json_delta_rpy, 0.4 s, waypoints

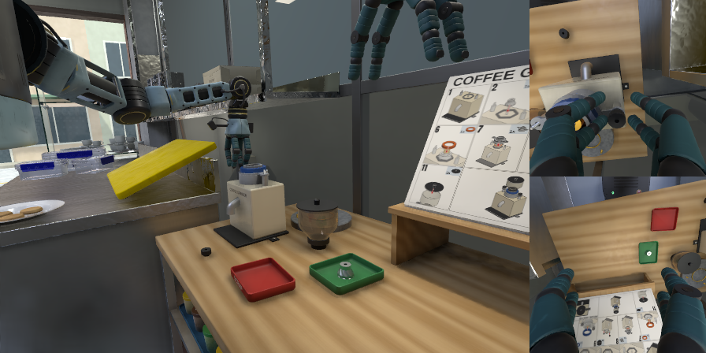R 565 -78 389, 0 0 -100, 0 100 0, 112, tips 19 -66 131, 19 66 131, -19 66 131, -19 -66 131. L 501 498 204, -9 0 -100, -2 100 0, 32, tips 18 24 131, 19 -24 130, -19 -22 130, -19 22 131. Base. Camera 256 -387 324, 35 92 -18, 93 -36 -6

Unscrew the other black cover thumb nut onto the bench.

{"right": {"position": {"x": -0.1, "y": -0.2, "z": 0.1}, "rotation": {"roll": -0.1, "pitch": -0.1, "yaw": 0.0}}, "left": {"position": {"x": 7.3, "y": 14.7, "z": -0.1}, "rotation": {"roll": 0.2, "pitch": 0.1, "yaw": -55.7}, "grip": 0.30, "thumb": {"thumb_x": 1.0, "thumb_y": 0.1, "thumb_z": 0.0}, "index": {"index_x": 0.0, "index_y": -0.9, "index_z": 0.1}, "middle": {"middle_x": 0.0, "middle_y": -1.7, "middle_z": 0.2}, "ring": {"ring_x": 0.0, "ring_y": 1.1, "ring_z": 0.0}}, "base": {"forward": -0.1, "left": 0.0, "turn_left": 0.0}}
